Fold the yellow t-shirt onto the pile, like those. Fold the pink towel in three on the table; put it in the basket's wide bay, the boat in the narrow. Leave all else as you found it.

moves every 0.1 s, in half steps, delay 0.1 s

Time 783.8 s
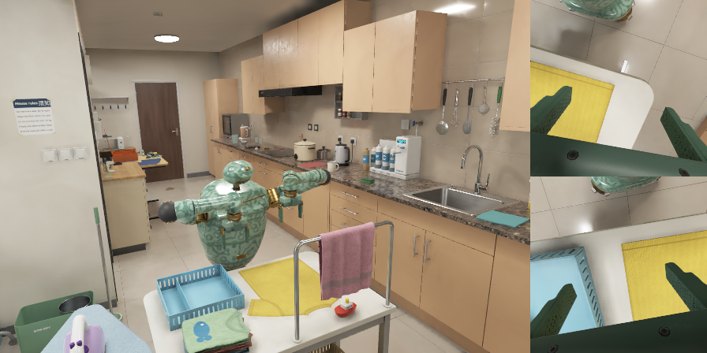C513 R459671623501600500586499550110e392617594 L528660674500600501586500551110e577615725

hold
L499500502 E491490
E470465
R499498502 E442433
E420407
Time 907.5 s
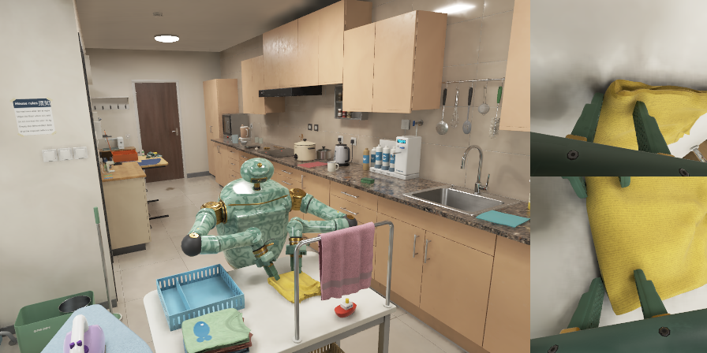C513 R505704601544588483548460422038e419646573 L529705615496590457551464421038e599662660

hold
R502504500500500500496 L500502500500500502495
R500504502 L498502500
R500504502498500500495 L498502502500500500495
R497502504 L497502504
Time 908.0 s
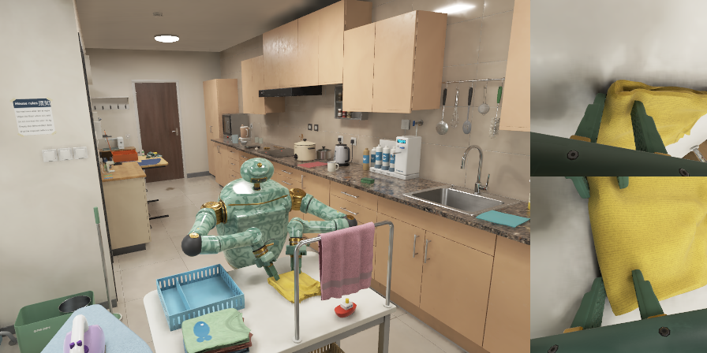C513 R505705601544588482549460422029e420646573 L529706615496590457551465421029e600663661

R499502504500500500495 L497502504500500500496
R497504505 L497502504
R497504504500500500496 L497502504500500500495
R497504505 L497504505
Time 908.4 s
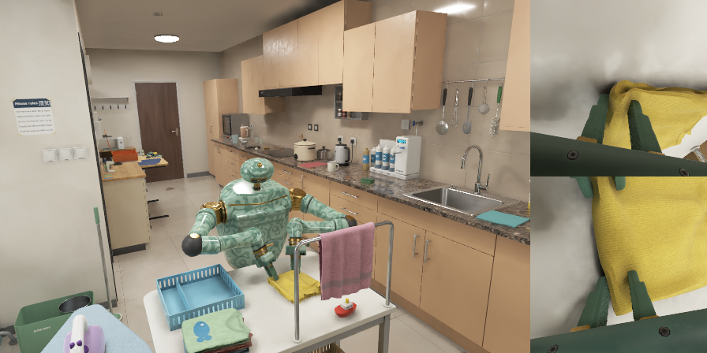C513 R504705602544588482549460422020e420646573 L528706616496590457551465422020e599663660

R499504506500500500496 L497504504500500500495
R497504505 L497504505
R497504505502500500496 L497504504502500500495
L497504505
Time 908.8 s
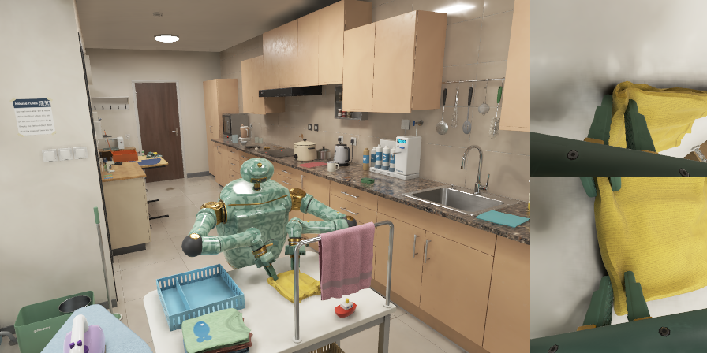C513 R504705602544588482549459423013e420647573 L528706616496590456551464422014e599663660

R497504505502500500494 L497504505502500500493
R496506507500500500494 L495506507502500500493
R495508507 L495508507502500500495
L497506505502500500495
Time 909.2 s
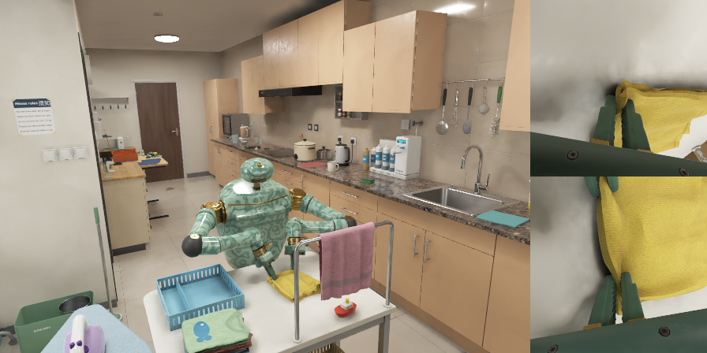C513 R504705603545587481548459423008e420647573 L527706617496590456551464422009e599663660

R497506504
L497506504
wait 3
R498504502 L499504504
R498502502504500503500 L500502502
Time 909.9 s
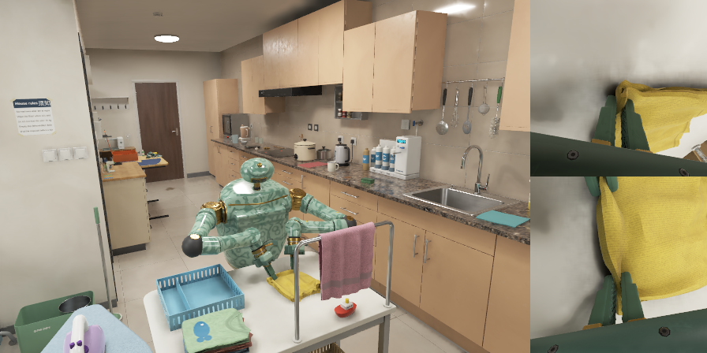C513 R504705604545587481548458423008e420647573 L527706618497590456551464422008e599663659

R498498502 L500498502
R498492500 L500492500
R498486498 L500486500
R501480496 L503480496
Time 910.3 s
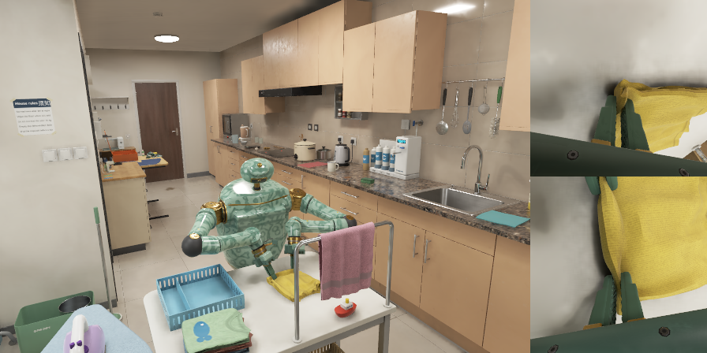C513 R503705604544588482548460422008e420646573 L527705618496590457551465422008e599662659

R503476495 L503476495502500502500
R504472491502500502500 L505472493
R504468489 L506466489
R505462487502500500500 L509462487
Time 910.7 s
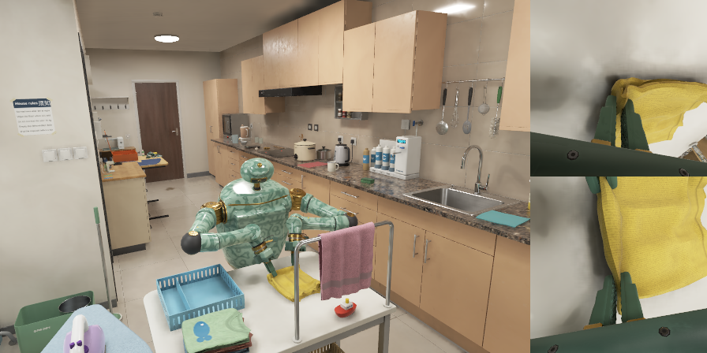C513 R504700602544588483549461422007e419643572 L528700617495591458551466421008e600658658

R507458483504502501500 L509458485502500500500
R511452478508504502500 L513450478506502501500
R514446470509504504500 L516444471508506502500
R519440465511504504500 L520438463510508502500
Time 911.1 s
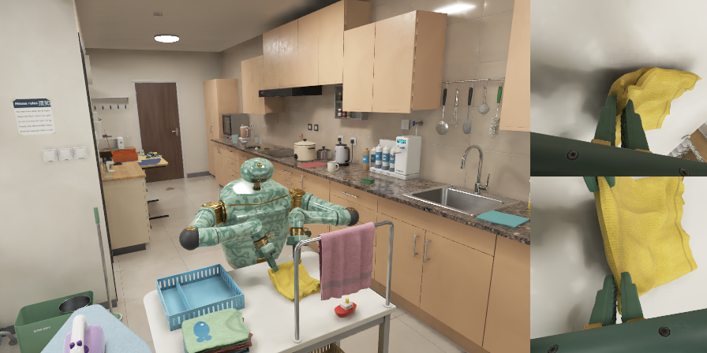C513 R506691598543589485548464420007e418638573 L530691613495591460551468420008e601650657

R524434460514506503500 L525432458510506502500
R525430458514506503500 L525430456510506502500
R523432458513506505500 L525430456508506502500e492464488
R522436462512506502500 L522436462508506502500
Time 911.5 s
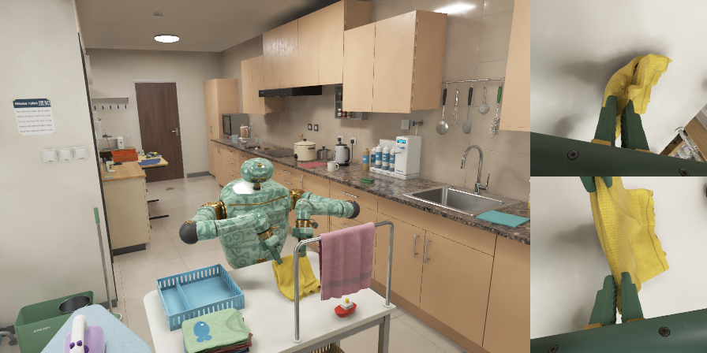C513 R510677590540591493546473415007e419631573 L535677604491594467547475415008e601640656

R521440467510506502500 L521440465506506501500
R516444471510506502500 L519442467506506501500
R515448474508504502500 L518448471506506499500
R515454474506504501500 L516454473506504499500
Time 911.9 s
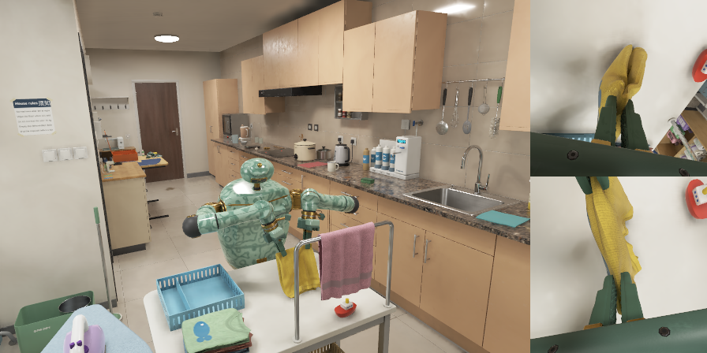C513 R514664582538592499543482411007e423625573 L540664596489596473544481412008e599633654

R514458478506504501500 L515456474504504501500
R512460482506504501500 L513460478504504501500
R509466485506504501500 L512466482502504500500
R509470487506502501500 L509472485502504500500
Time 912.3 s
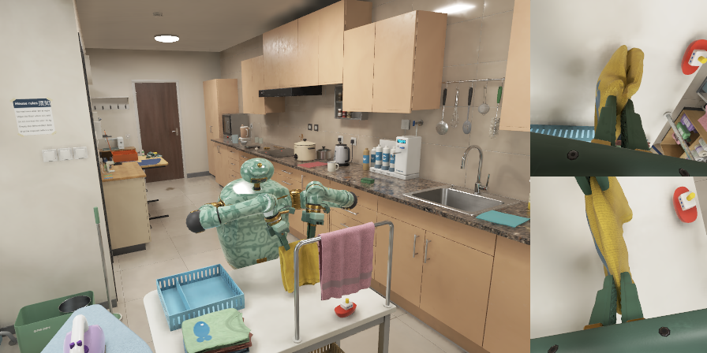C513 R517655577537593503540487409007e427621574 L543655590488597478541485410008e596627651

R506476489504502501500 L509476487502502500500
R503486495 L505486493
L500494500
hold
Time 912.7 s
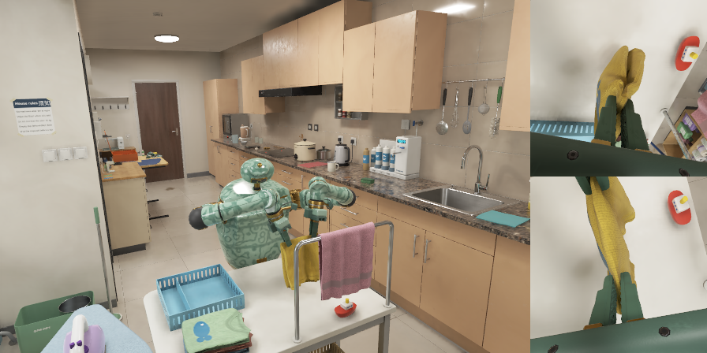C513 R519650575536593505539490409007e429618575 L545650587487597479540486409008e594624650

hold
hold
hold
hold
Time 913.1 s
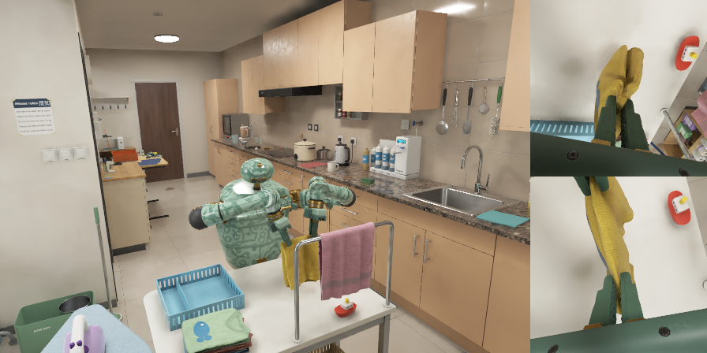C513 R519650575537593505539490409007e429618575 L545650587487597479540486409008e594624650

hold
hold
L500498500502502500500
hold
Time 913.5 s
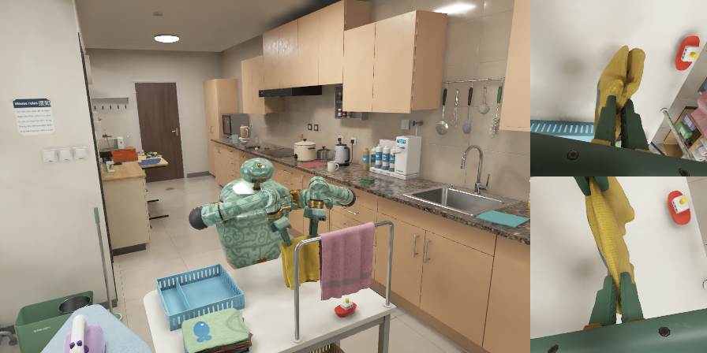C513 R519650575537593505539490409007e429618575 L545650587487597479540486409008e594624650

L500500502
hold
hold
hold
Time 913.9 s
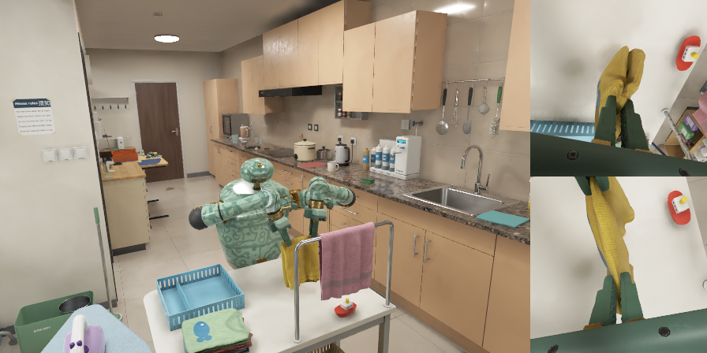C513 R519650575537593505539490409007e429618575 L545650587487597480539487409008e594624650

R503494505502504498500 L504494501500504498500
R507490507502508498500 L508490500501508496500
R510486510502512498500 L513486498499512496500
R513484515503514496500 L516484499499514496500
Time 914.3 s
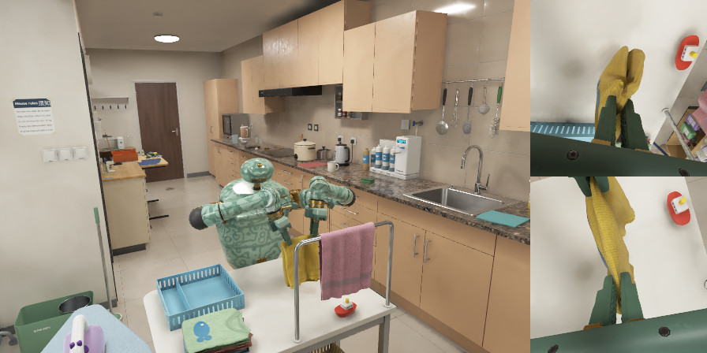C513 R520649576537593505536490407007e429618575 L546649587487597481536487408008e593623650

R517482518505516497500 L518482500501516496500
R517480518505520497500 L521480498501518494500
R519478518505522495500 L523478498501520494500
R518476520505522495500 L523476498501522494500
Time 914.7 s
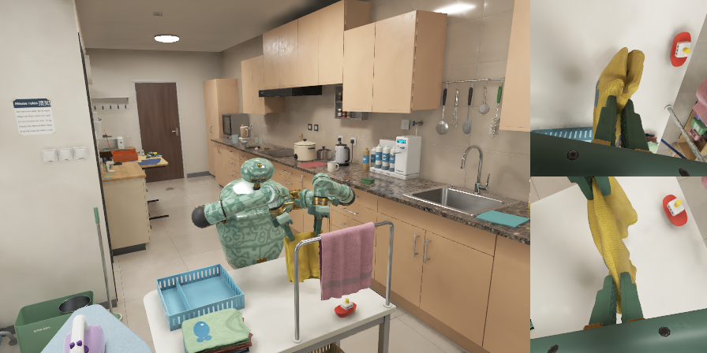C513 R523645579540592503524493403007e432616576 L550646586488598482525486404008e593622650

R520476520505520495500 L523476498501522494500
R520476520505520495500 L523476498499522494500
R518476520503522495500 L523478498499520494500
R517478518503520495500 L523480498501520494500
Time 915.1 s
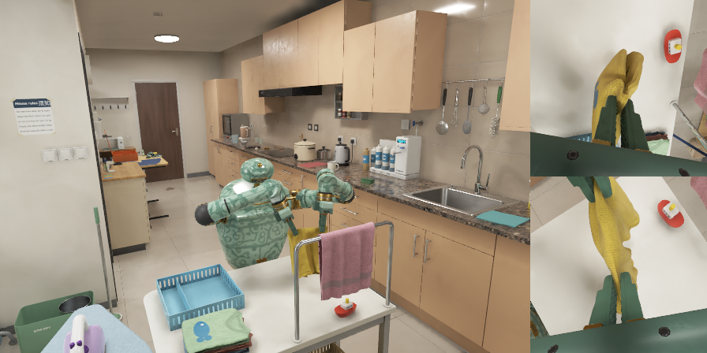C513 R528640583544590500509496400007e435614577 L555641585490598485508486401007e592619650

R515482517505518495500 L521482498501518494500
R513484515505516497500 L516484499499516494500
R512486513503512496500 L512486500499512496500
R508486510502510498500 L510488500501510496500e497486505
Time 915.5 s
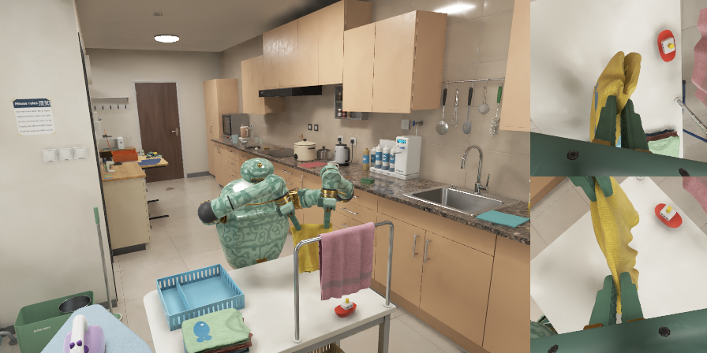C513 R531637586546589497495499400007e438612578 L559637585491599487495486401007e591617650

R505492507500506498500 L506492499500506498500
hold
hold
R498498500
